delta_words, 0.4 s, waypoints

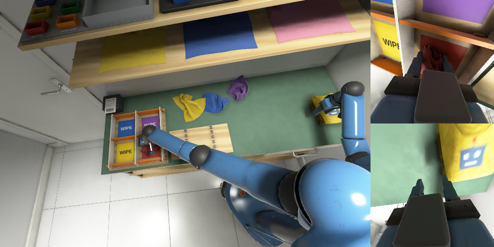R 667 941 427, 0 100 0, 99 0 11, 49. L -345 1002 282, -34 94 -3, 93 34 10, 48. Base. Camera 1044, -10 92 38, 99 11 0

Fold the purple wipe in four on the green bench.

R right 0 L right 23 up 39 away 2 tipaway 0 B500500500
